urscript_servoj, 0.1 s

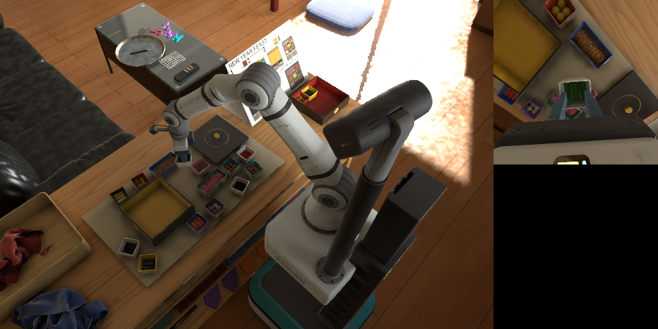R joints -20 35 99 0 45 -32, 579 189 151, 0 1 -100, 78 -63 0, 34. Torso joints 494. Base. Camera -212 643 1308, 42 -41 -81, -70 -71 0
servoj([-0.3480, 0.6159, 1.7363, 0.0070, 0.7835, -0.5524])
rq_move(177)
set_torso([0.494])
set_base([0.000, 0.000, 0.0000])

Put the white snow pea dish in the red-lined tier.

servoj([-0.2491, 0.5752, 1.8113, -0.0055, 0.7483, -0.5719])
rq_move(168)
